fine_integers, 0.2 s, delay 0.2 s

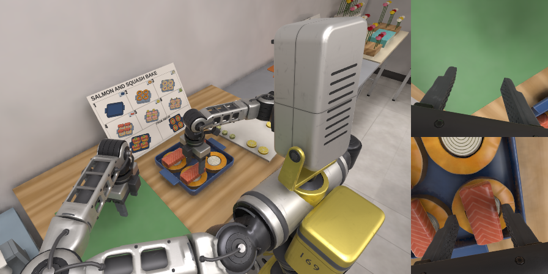R 408 28 71, 0 -1 -100, -100 -6 0, 60. L 376 300 121, 0 0 -100, 64 -77 0, 62. Base. Camera -89 412 755, 57 -50 -65, -64 -77 3
40752,2763,7144,22835,-21558,100,5975,37567,30038,12150,-29528,-10725,-12,6181,0,0,0

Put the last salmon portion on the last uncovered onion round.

43056,-4044,8845,19644,-24516,98,7075,37580,29992,12166,-29522,-10721,-15,6181,-5,-2,0
